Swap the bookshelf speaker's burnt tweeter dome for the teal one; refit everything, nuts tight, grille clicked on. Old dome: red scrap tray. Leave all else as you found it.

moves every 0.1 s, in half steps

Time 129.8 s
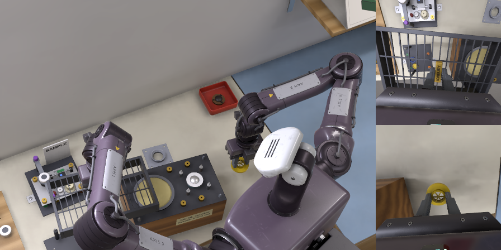C555 R565934511500600499594501535032e631843534 L460897459500600500594500534014e470807387

R481406482e478438493
R470412476e462422491
R457420466e446416487
R446432457e433422485
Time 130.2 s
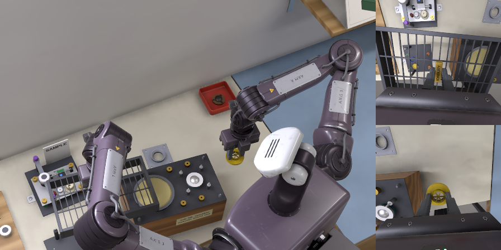C555 R556915505500600500594500535032e624827531 L459897459500600500594500534014e470807387

R436448452e420442485
R429462448500500500500e410460486
R425476443e399474483
R424488442e399480480
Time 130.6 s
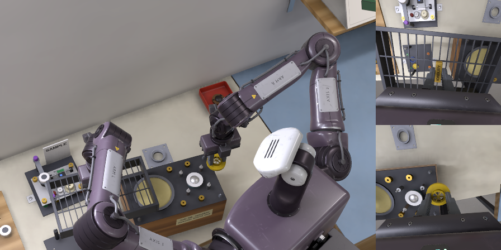C555 R540908494501600500594499535032e605817528 L459897459500600500594500534014e470807387

R427494445
R435498451
R457500463
R474500477
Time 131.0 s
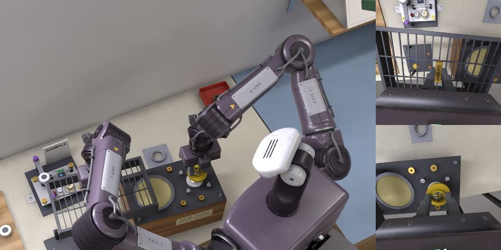C555 R527908484501600500594499535032e587815523 L459898459500600500594500534014e470807387

R491498490
hold
hold
hold
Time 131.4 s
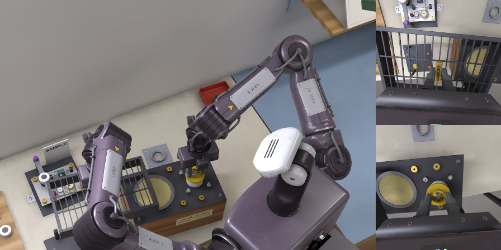C555 R526908483500600500594500535032e586815522 L459897459500600500594500534014e470807387

hold
hold
R504500502
hold
hold
